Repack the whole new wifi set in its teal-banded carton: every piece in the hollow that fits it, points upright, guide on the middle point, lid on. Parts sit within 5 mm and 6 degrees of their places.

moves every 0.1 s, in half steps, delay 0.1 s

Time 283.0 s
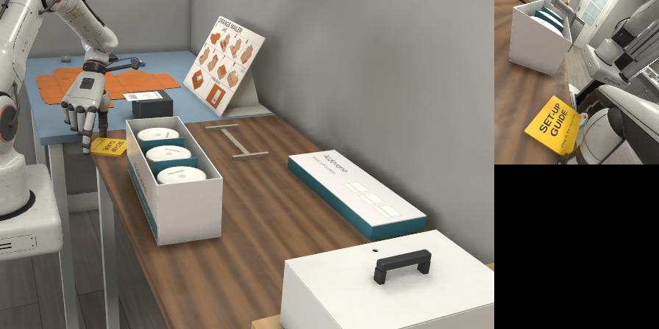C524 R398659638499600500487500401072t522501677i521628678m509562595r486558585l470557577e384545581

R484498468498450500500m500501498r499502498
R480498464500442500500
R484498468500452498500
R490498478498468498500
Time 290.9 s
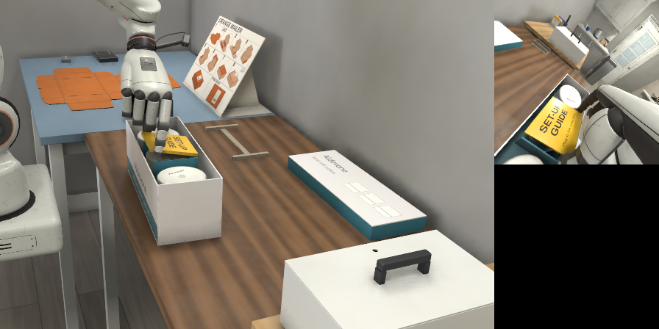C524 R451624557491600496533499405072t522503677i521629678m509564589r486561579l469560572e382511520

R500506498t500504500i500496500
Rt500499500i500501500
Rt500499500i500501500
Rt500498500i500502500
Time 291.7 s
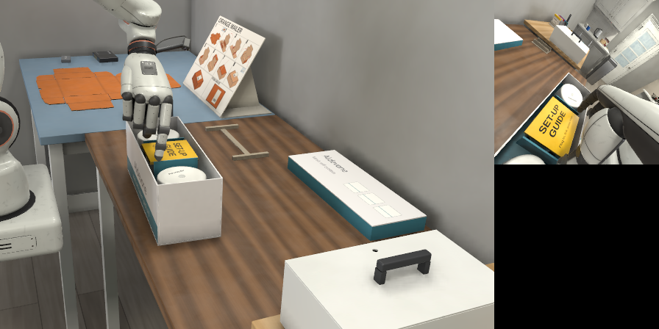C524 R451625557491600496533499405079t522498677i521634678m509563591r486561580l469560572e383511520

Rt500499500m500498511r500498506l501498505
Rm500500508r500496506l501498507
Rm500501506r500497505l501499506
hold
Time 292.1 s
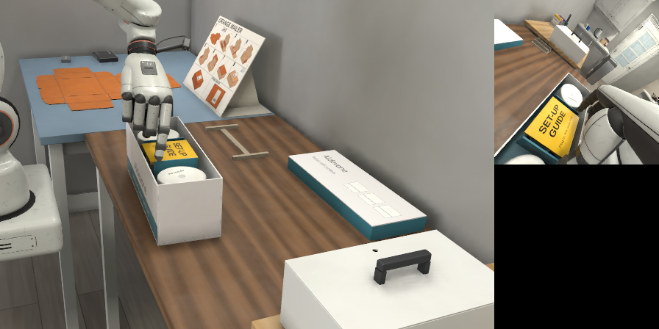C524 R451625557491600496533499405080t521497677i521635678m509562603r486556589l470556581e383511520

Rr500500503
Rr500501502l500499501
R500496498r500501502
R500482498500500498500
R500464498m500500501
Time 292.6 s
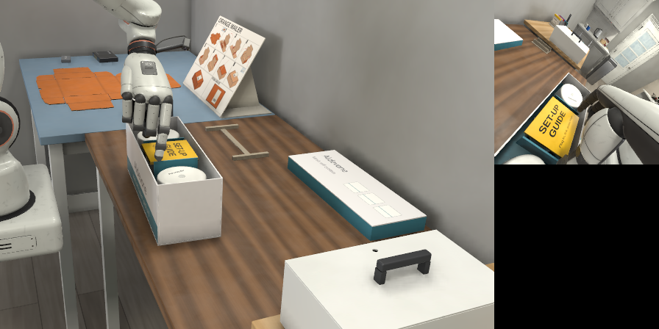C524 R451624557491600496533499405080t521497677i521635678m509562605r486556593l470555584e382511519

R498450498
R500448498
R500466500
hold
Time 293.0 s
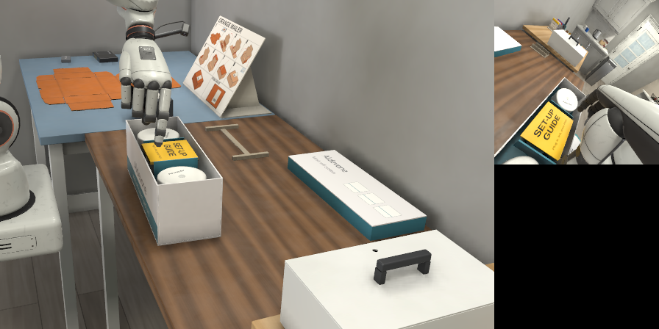C524 R451614557492600496533499405080t521497677i521635678m509562606r486557593l470555584e379511516

R500500498
R500500498
Ri500501500
Rt500494499i501509497m499502506r500500502
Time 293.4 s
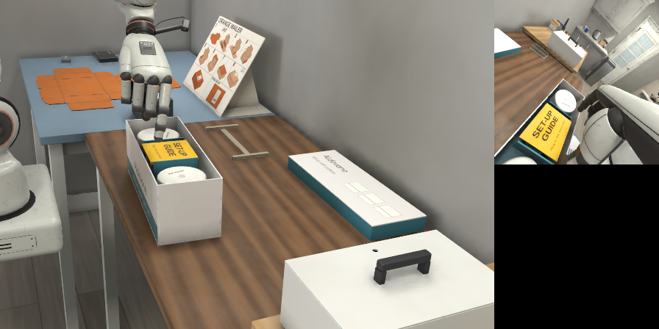C524 R451614557492600496533499405080t521497677i521635678m509562606r486557593l470555584e379511516

Rt500479495i503524489m498516529r499502517l501499506
Rt500462484i506539477m496561551r495533554l498511542
Rt500461477i507535477m498598540r495593559l492560564
Rt499474480i505519485m499601509r496619527l482612532
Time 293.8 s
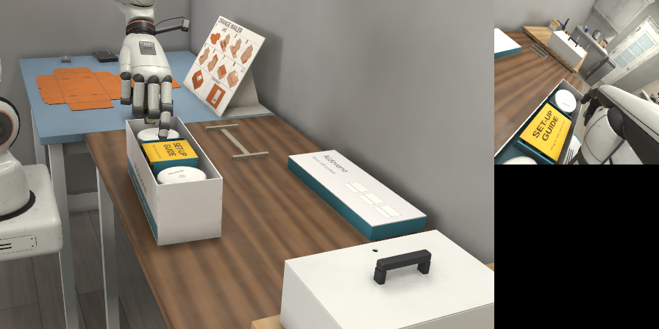C524 R451614557492600496533499405136t522459662i527673657m506622660r481593651l467569632e379511516

Rt499488487i503511490r501586496l488610484
Rt500496494m500525490l493560467
Rm500507496r501514492l501518482
R504500496t500502501i500497503m500498503r500503501l504497504
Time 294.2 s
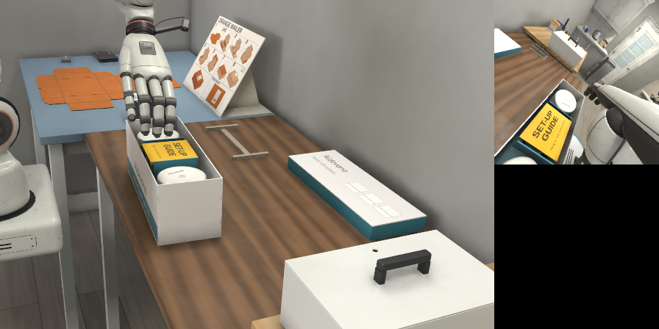C524 R451614557492600496533499405136t521448649i530684648m506684649r482681647l454677618e379511516

R524500488500492500500t500509506i500491510m500491510r500495508l505492509
R548498481500480500500t500511511i500489512m500488512r500488512l504490511
R572498469502472498500t500513511i500488511m500488511r500487512l502490510
R590498461502464496500t500511508i500487511m500488510r500487511l501493506
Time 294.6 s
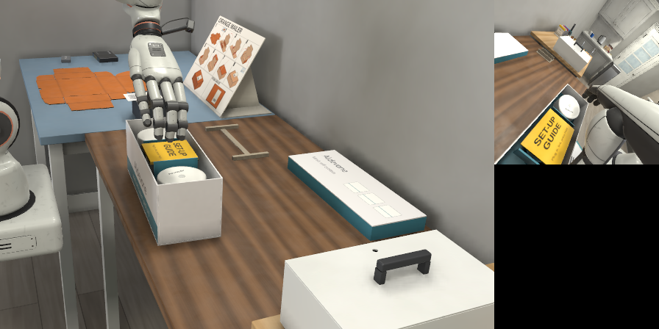C524 R460614553492600496544499410136t521459660i530673660m506672662r482672658l460664633e379511515

R598498457502462496500t500510507i500487510m500488510r500489509l500494505
R600498457500462496500i500495504m500495504r500494504
R600498459500460494500t500504503i500496503m500496503r500497502
R600498459502460494500t500502501l500499501
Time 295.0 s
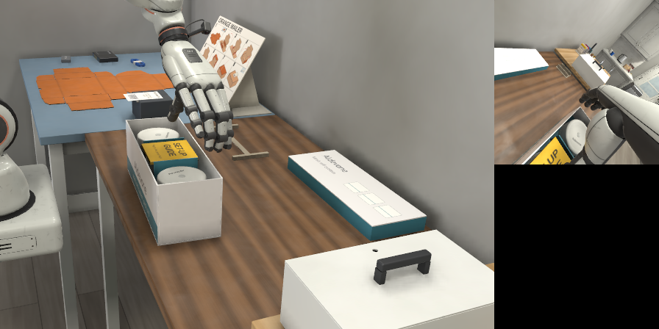C524 R482614545494600495569501428136t521470667i530662669m506662670r482662666l460658638e380511515

R598498459502462494500t500502501
R600498457502462494500t500499500i500498501m500498501
R600498457502460494500t500501499i500496502m500498501
R600498457502462494500t500500499i500499500m499500500
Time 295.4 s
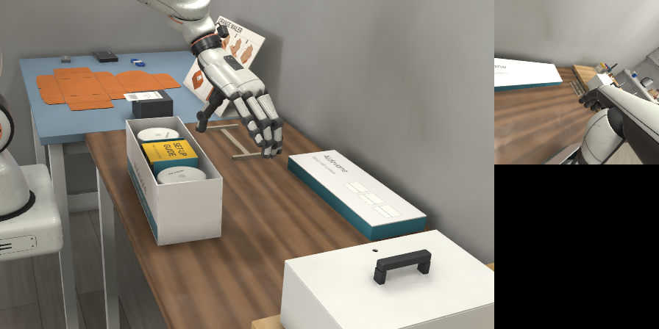C524 R504614536496600496587502452136t521471668i530659671m506659672r482661666l460658639e386511515

R600502459502462494500t500502501m500501500
R598508459502462494500i500502499
R594514459502464494500
R594522459502466494500
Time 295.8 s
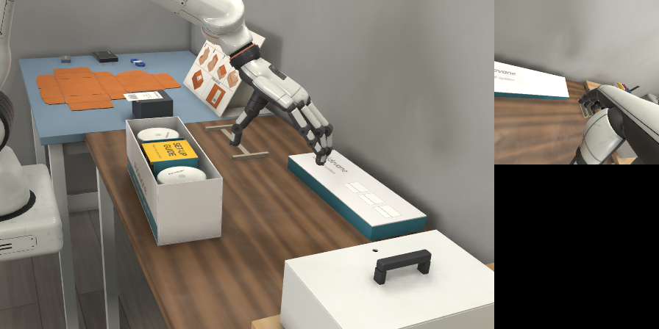C524 R526616528497600497598502479136t521473669i530660670m506660672r482661666l460658639e399514515

R586528463502468494500
R578532465502470494500
R572534467502472496500
R570538469502474496500
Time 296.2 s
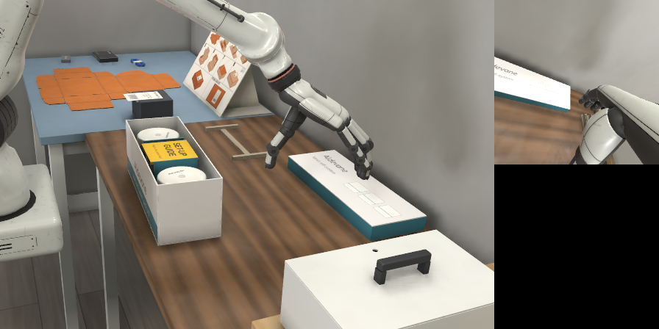C524 R543623521498600498600502503136t521473669i530660670m506660672r482661666l460658639e415520513

R572544469504474496500
R574550469504472496500
R576556469502472496500
R574560471502472498500
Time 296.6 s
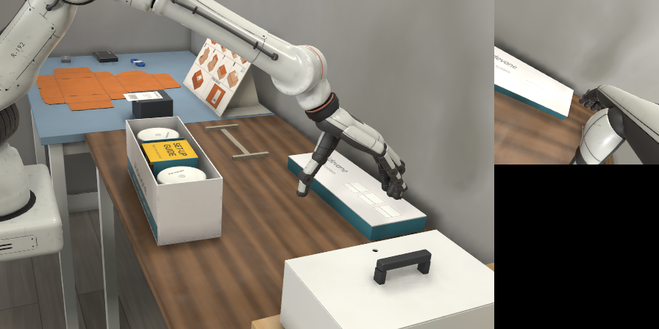C524 R560634514499600499597502525136t521473669i530660670m506660672r482661666l460658639e433532508

R558550475504478498500
R542536482504484496500
R522516492502492496500
R512508496500496498500
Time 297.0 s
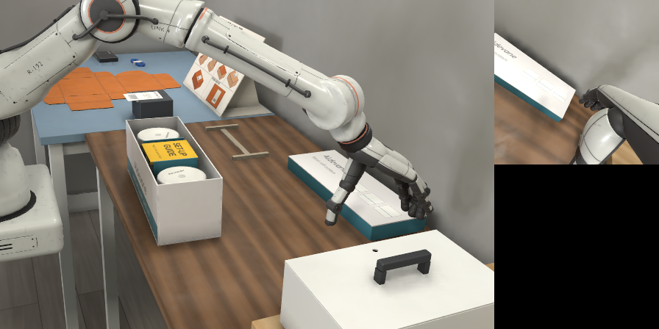C524 R570643510499600500593501537136t521473669i530660670m506660672r482661666l460658639e444544504

hold
R500500500
hold
hold
hold
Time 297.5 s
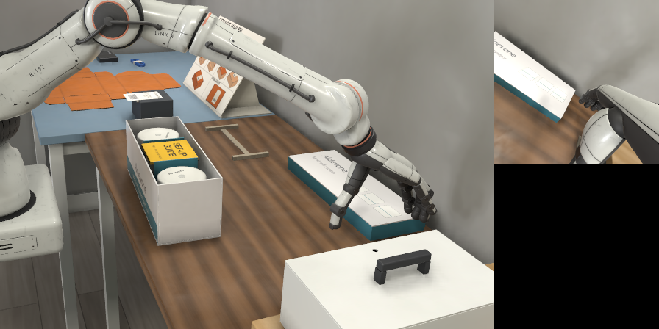C524 R571643510499600500593501538136t521473669i530660670m506660672r482661666l460658639e445545504

R498498500
hold
R496498502
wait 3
R496524502
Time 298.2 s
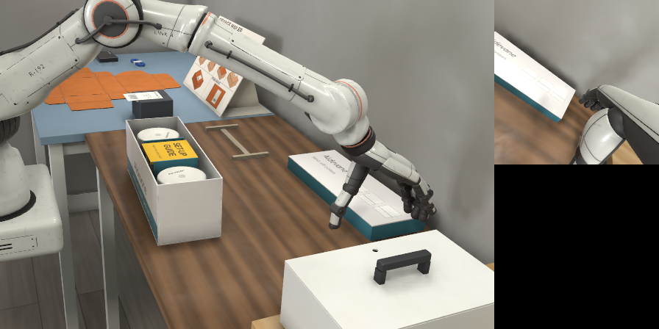C524 R570643510499600500593501538136t521473669i530660670m506660672r482661666l460658639e445545504

R496550502502500498500
R496560502
R496550502
R494536508
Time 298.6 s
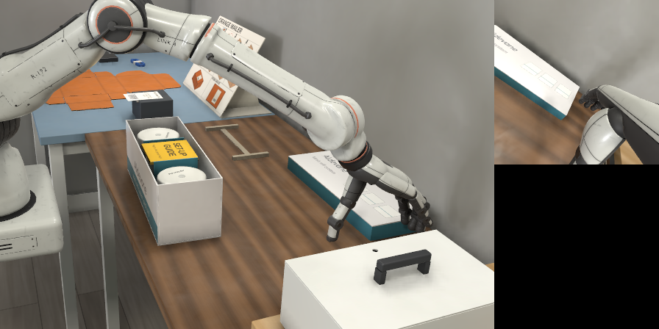C524 R570653510500600501593500538136t521473669i530660670m506660672r482661666l460658639e448548503

R490524514
R482510520
R472502524
R464496526
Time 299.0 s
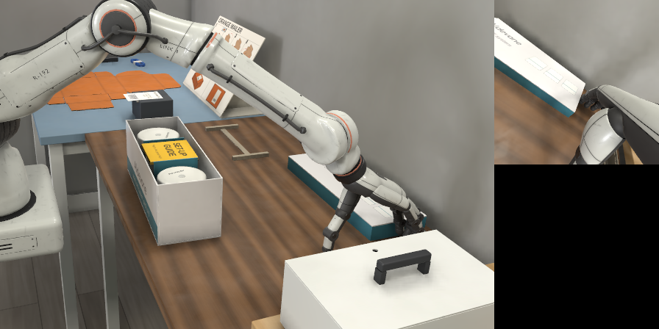C524 R568659514500600501593500538136t521473669i530660670m506660672r482661666l460658639e446546505

R458496524
R454498521
R454498519
R454498521
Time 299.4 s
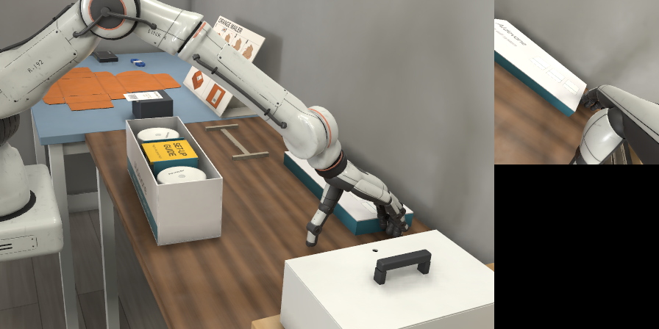C524 R559658519501600501593499537136t521473669i529660670m506660672r482661666l460658639e441539507

R456498522
R454500521
R454498519
R454498519
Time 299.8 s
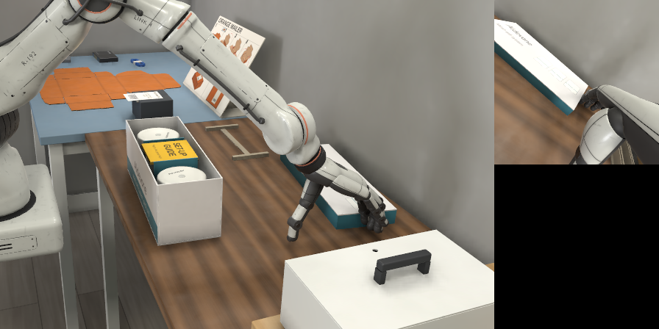C524 R549658523501600501593499537136t521473669i530660670m506660672r482661666l460658639e435534509

R454498521
R456500522
R460496516
R478480498
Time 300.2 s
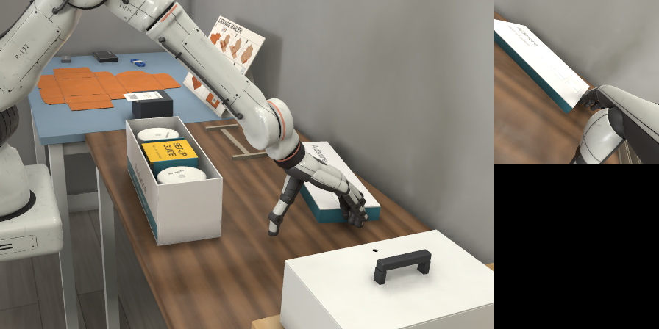C524 R540658528501600501593499537136t521473669i530660670m506660672r482661666l460658639e429529511

R498458486
R508434498500500502500
R508422522500502502500
R511444562500506500500
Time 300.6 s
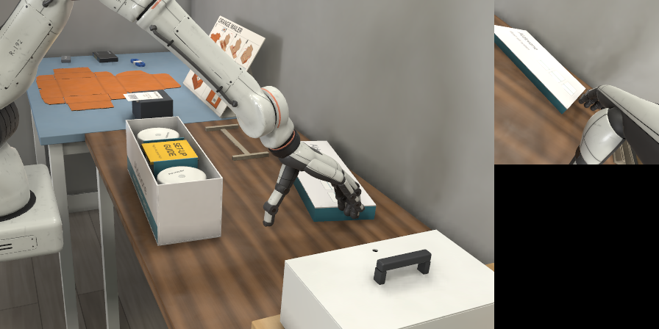C524 R539648528500600501593499537136t521473669i530660670m506660672r482661666l460658639e424525511

R519474592498510500500
R521492604498510500500
R521492606500510500500
R519492604502510500500
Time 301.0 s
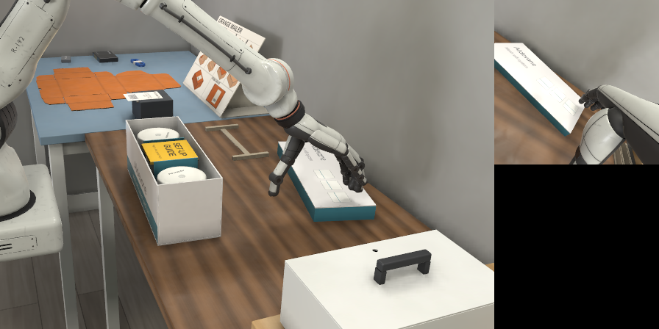C524 R543642547500600500595500531136t521473669i530660670m506660672r482661666l460658639e426527520

R519492606502510498500
R521492606500510498500
R521492606500512498500
R521492606500512498500
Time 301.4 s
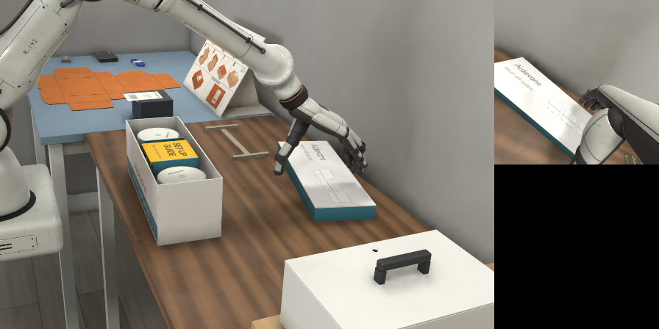C524 R548641570499600500597501523136t521473669i530660670m506660672r482661666l460658639e430532530

R519492604502510498500
R515494582502508498500
R509494556500506498500
R506494534
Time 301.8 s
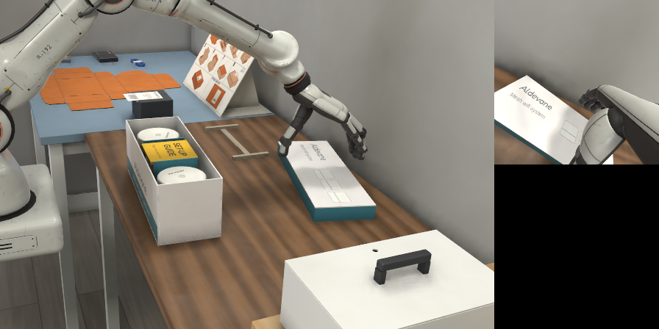C524 R552640590499600500599501515136t521473669i530660670m506660672r482661666l460658639e434539540

R502496516
R500498504
hold
hold
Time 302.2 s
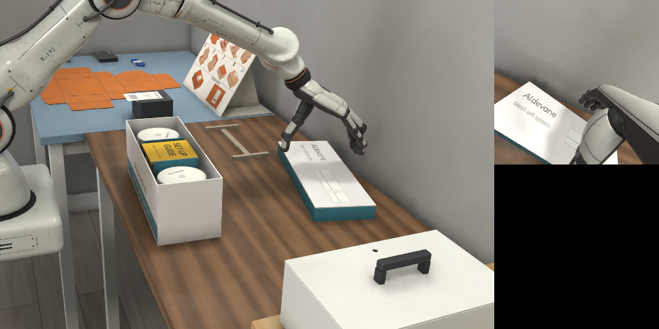C524 R553640594500600499599500515136t521473669i530660670m506660672r482661666l460658639e434540541

hold
R500498498
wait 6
R498498496
hold
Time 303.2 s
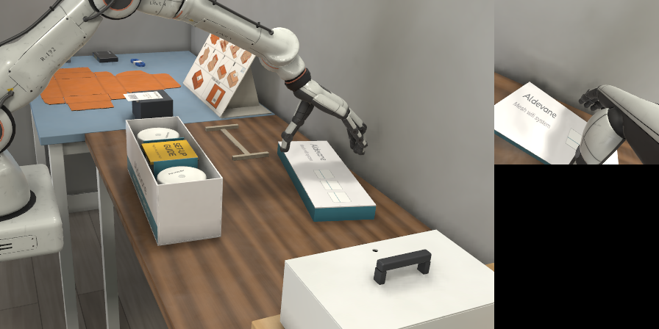C524 R553640594500600500599500515136t521473669i530660670m506660672r482661666l460658639e434540541

hold
hold
R502518496
R504540494
R504556492502500500500
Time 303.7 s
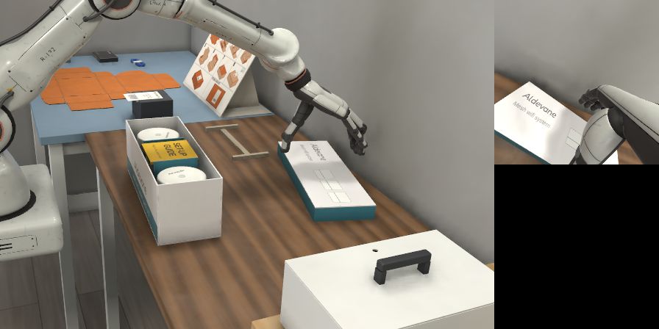C524 R554643593500600500599500515136t521473669i530660670m506660672r482661666l460658639e436541541

R504554492
R502546494
R500536498
R500526498
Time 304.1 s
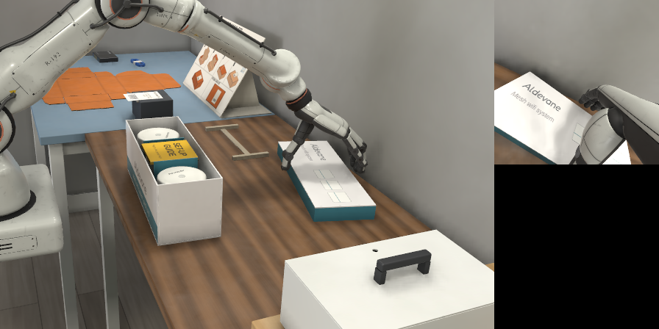C524 R555654592500600500599500515136t521473669i530660670m506660672r482661666l460658639e439545542

R498520498
R498510498
hold
hold
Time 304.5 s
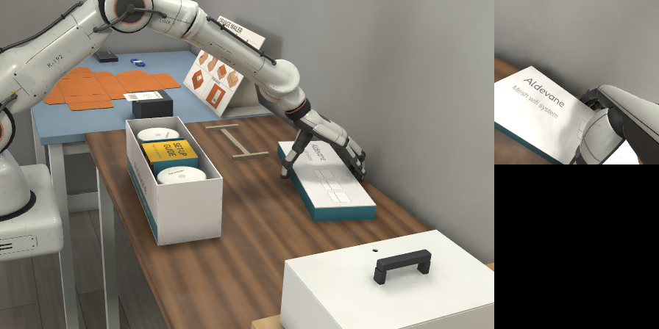C524 R555658592500600500599500515136t521473669i530660670m506660672r482661666l460658639e439546542

Rt500503502i500497502m500496502r500496502l500497502
Rt500509505i500492505m500491505r500491505l500492506
Rt500512507i500488507m500487506r500487506l500489507
Rt500511506i500487506m500488504r500488504l500490506
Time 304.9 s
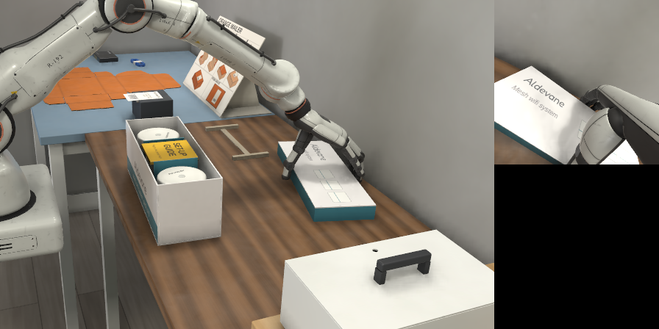C524 R555658592500600501599500515136t521480673i530654674m506652676r482652671l460650644e439546542

Rt500503501i500497501m500501500r500494502l500495503
Rt501506501i500495502m500504499r500499500
Rt501511503m500502499
hold
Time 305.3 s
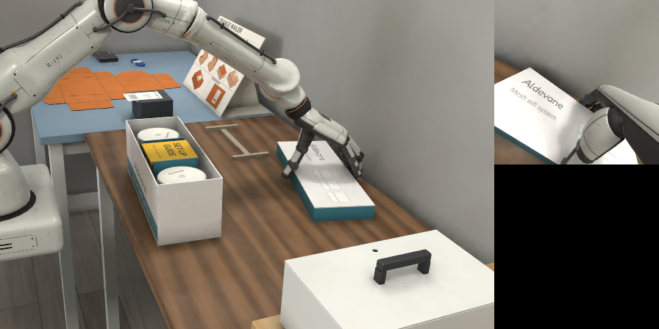C524 R555657592500600501599500515136t521475670i530654675m506651677r482647672l460645647e439546542

R498504498m500499500
hold
R498502498
hold
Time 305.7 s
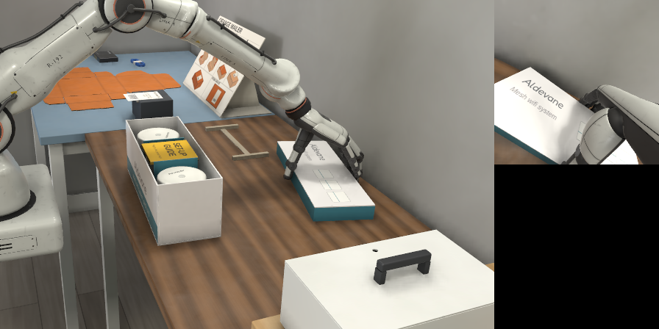C524 R555657592500600501599500515136t522482673i530655675m506650677r482648672l460645647e439546542

Rt500503501i500493502r500498501
R498500498t499504500i499492502
R498498498t499505501r500497501
Rt500508502i500493502m500498501
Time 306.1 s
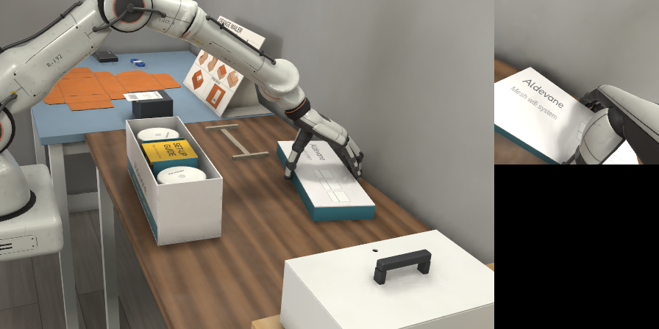C524 R555657592500600501599500515136t521483673i529651675m506650677r482647673l460645647e439546542

R498496500t500509503i500494503m500497501
Rt500510503
hold
R498498498i500491503r500499500
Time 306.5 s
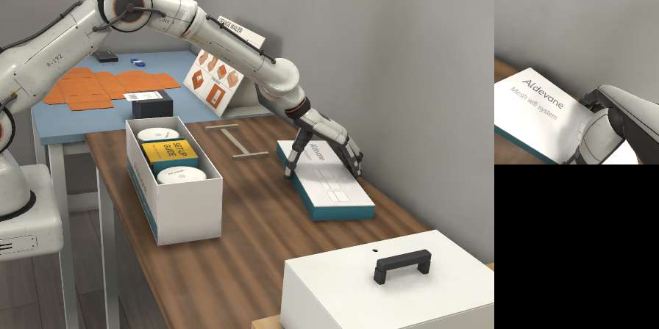C524 R555657592500600501599500515136t521482673i530653675m506648678r482647673l460645647e439546542

hold
R498498498
R498500498
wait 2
R496492498
R490480496500500500500
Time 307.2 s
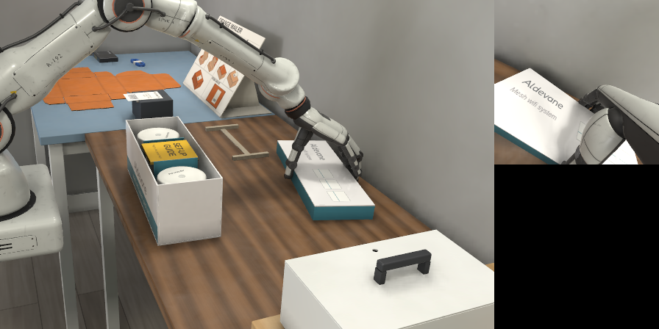C524 R555656592500600501599499515136t521483674i530652675m506648678r482647673l460645647e439545542

R480466492r501498501
R474456488
R474456488
R478464490i499496501m500498500
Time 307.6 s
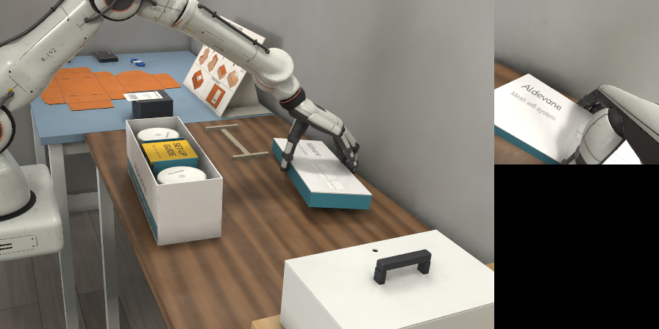C524 R550648590501600501599499515136t522484674i530650676m506648677r483648673l460645647e433539540

R486476494
R492486496
R496494498
hold
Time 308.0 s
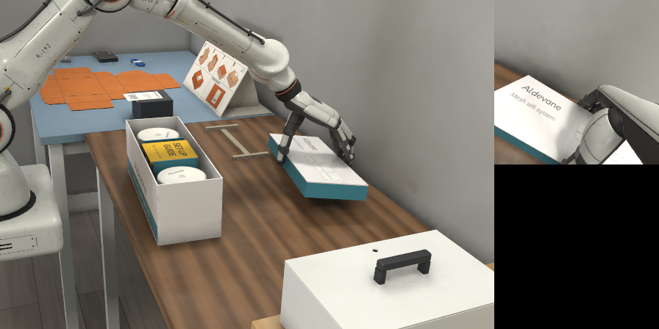C524 R548645590501600501599499515136t522484674i529650676m506648677r483648673l460645647e431536539

hold
R498498498
Rt499508501i500497501
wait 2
Rt498505501m500497501r500497501
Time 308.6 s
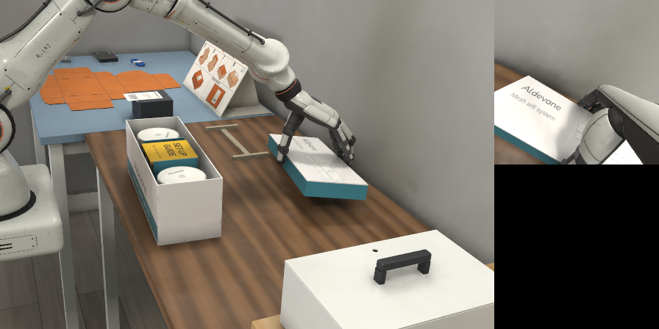C524 R548645590500600501599499515136t522486675i530650676m506649677r483648673l460645647e431536539

R498500498t497504501i500497501
R498514498t497504501i500498501
R498528498t499506501m500498500r500498500
R498536498t500509502
